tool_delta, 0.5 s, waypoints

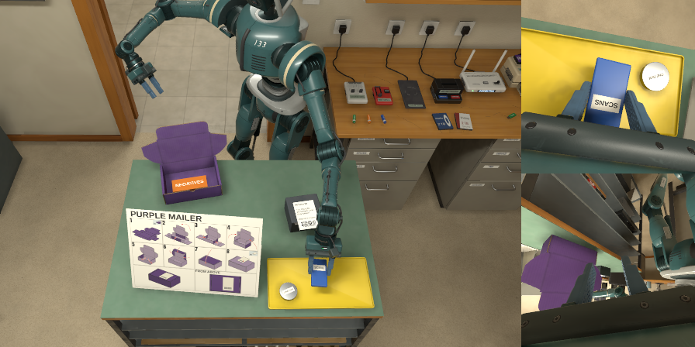R -403 1239 1307, 57 66 -49, 42 27 86, 40. L 224 1314 563, -5 88 -48, -100 -2 7, 51. Base. Camera 2269, 2 81 59, 100 -2 0

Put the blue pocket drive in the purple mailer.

R500500500 L390604386479499540487 B500500500
